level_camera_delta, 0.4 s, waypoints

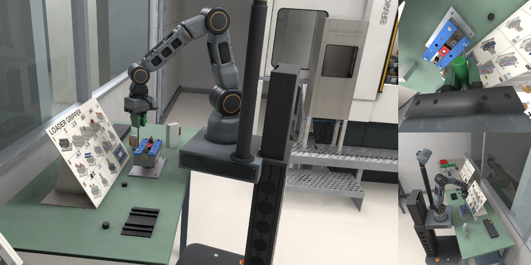R -202 439 1257, 0 100 1, -62 0 -78, 17. Base. Camera 1516, 2 34 94, 100 -6 0

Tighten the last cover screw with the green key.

R500504500500494500483 B500500500
